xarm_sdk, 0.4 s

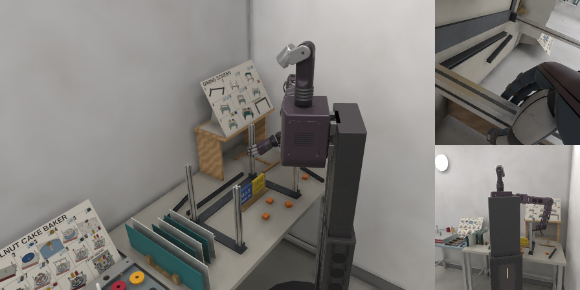R 282 -425 168, 82 -39 -42, 40 91 -7, 36, tips 13 15 104, 18 63 105, 3 64 105, -11 64 102, -23 66 91. Base. Camera 87 1208 1157, 19 -85 -50, -98 -19 -7
arm.set_servo_cartesian([281.5, -425.3, 167.7, -170.0, 64.7, 165.4])
arm.set_gripper_position(383)
arm.move_thumb(12.6, 14.7, 104.2)
arm.move_index(17.9, 63.4, 105.0)
arm.move_middle(3.1, 63.9, 104.5)
arm.move_ring(-10.6, 63.8, 101.8)
arm.move_little(-23.2, 65.9, 91.5)
base.move(0.0, 0.0, 0.0)

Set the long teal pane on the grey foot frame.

arm.set_servo_cartesian([248.1, -398.6, 181.4, -170.0, 64.7, 165.5])
arm.set_gripper_position(382)
arm.move_thumb(12.7, 14.3, 104.1)
arm.move_index(17.9, 63.2, 105.0)
arm.move_middle(3.1, 64.0, 104.5)
arm.move_ring(-10.6, 64.0, 101.8)
arm.move_little(-23.3, 65.8, 91.5)
base.move(-0.2, 0.0, 0.0)
